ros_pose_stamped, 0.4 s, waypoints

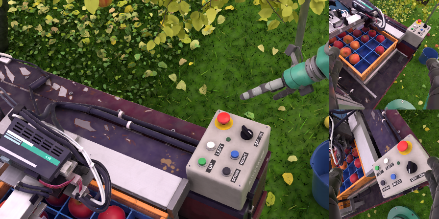R 392 -753 1073, 72 19 -67, -36 -72 -59, 126, tips 0 -74 146, 12 73 147, -12 73 147. L 418 50 1256, 45 -72 -52, -82 -57 7, 126, tips 0 75 145, 12 -74 147, -12 -74 147. Camera 215 -33 1964, 35 -51 -78, -90 -43 -12
right_pose: {position: {x: 0.3922, y: -0.7527, z: 1.0731}, orientation: {x: -0.864, y: 0.296, z: -0.339, w: 0.224}}
right_gripper: {position: 0.1261}
right_thumb: {thumb_x: 0.0000, thumb_y: -0.0740, thumb_z: 0.1458}
right_index: {index_x: 0.0115, index_y: 0.0725, index_z: 0.1470}
right_middle: {middle_x: -0.0115, middle_y: 0.0725, middle_z: 0.1469}
left_pose: {position: {x: 0.4178, y: 0.0501, z: 1.2563}, orientation: {x: 0.780, y: -0.390, z: 0.418, w: 0.255}}
left_gripper: {position: 0.1261}
left_thumb: {thumb_x: 0.0000, thumb_y: 0.0752, thumb_z: 0.1454}
left_index: {index_x: 0.0115, index_y: -0.0741, index_z: 0.1465}
left_middle: {middle_x: -0.0115, middle_y: -0.0741, middle_z: 0.1465}

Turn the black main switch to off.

right_pose: {position: {x: 0.3918, y: -0.7527, z: 1.0748}, orientation: {x: -0.862, y: 0.292, z: -0.344, w: 0.229}}
right_thumb: {thumb_x: 0.0000, thumb_y: -0.0748, thumb_z: 0.1458}
right_index: {index_x: 0.0115, index_y: 0.0736, index_z: 0.1471}
right_middle: {middle_x: -0.0115, middle_y: 0.0736, middle_z: 0.1470}
left_pose: {position: {x: 0.4178, y: 0.0501, z: 1.2562}, orientation: {x: 0.781, y: -0.389, z: 0.418, w: 0.254}}
